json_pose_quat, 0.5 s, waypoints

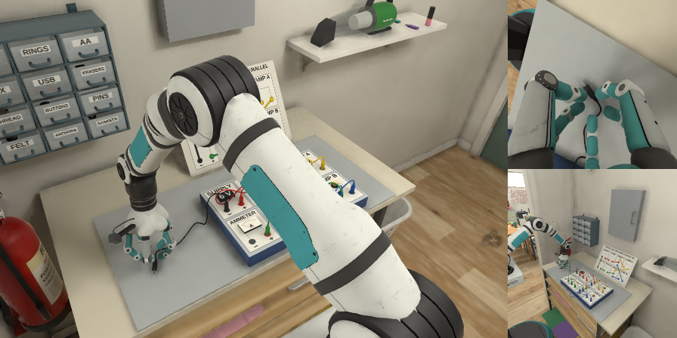R 602 157 41, -19 8 -98, 89 -41 -21, 36, tips 0 -26 133, 20 -7 142, 15 21 132, -15 21 132, -19 -7 142. Base. Camera -35 255 811, 66 -41 -63, -52 -85 1
{"arm": {"position": [0.602, 0.157, 0.041], "rotation": [0.087, -0.837, -0.538, 0.057], "gripper": 0.036, "thumb": [0.000, -0.026, 0.133], "index": [0.020, -0.007, 0.142], "middle": [0.015, 0.021, 0.132], "ring": [-0.015, 0.021, 0.132], "little": [-0.019, -0.007, 0.142]}, "base": [0.000, 0.000, 0.000]}

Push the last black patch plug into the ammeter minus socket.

{"arm": {"position": [0.602, 0.157, 0.019], "thumb": [0.000, -0.026, 0.132], "index": [0.016, -0.005, 0.140], "middle": [0.016, 0.021, 0.132], "ring": [-0.015, 0.021, 0.133], "little": [-0.015, -0.005, 0.140]}}
